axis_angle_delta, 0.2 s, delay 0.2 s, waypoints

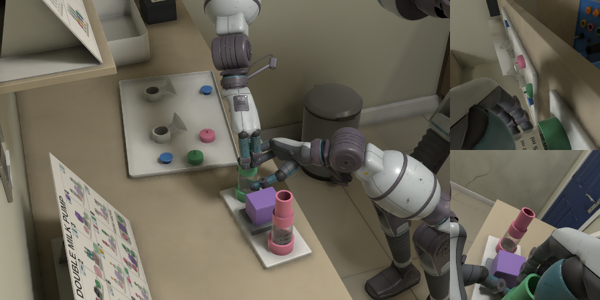R 697 -27 146, -2 4 -100, 43 90 3, 29, tips 22 32 153, 33 81 154, 9 83 154. L 689 -28 73, 92 -8 -37, 9 100 -1, 41, tips 21 -26 153, 34 -88 155, 9 -88 154. Base. Camera 1371 1058 1213, -38 -67 -64, -87 50 -1

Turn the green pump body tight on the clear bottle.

right position: 0.0 -0.1 -0.1; rotation: -0.34 -0.33 0.88 0.9; gripper: 3.3; thumb: 0.0 -0.2 0.0; index: 0.0 0.2 0.0; middle: 0.0 0.2 0.0
left position: 0.0 0.0 0.0; rotation: -0.97 -0.23 0.12 0.4; gripper: 2.7; thumb: 0.4 -3.6 -1.1; index: -0.2 1.8 -0.4; middle: -0.1 1.6 -0.5
base: 0.0 0.0 0.0
